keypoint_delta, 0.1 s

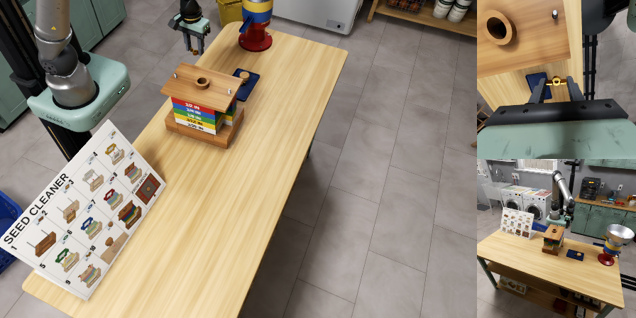R -142 805 1033, 0 100 -1, -87 0 48, 41. Base. Camera 1052, 1 82 57, 100 -1 0

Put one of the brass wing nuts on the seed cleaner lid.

R473481461491501505509500497
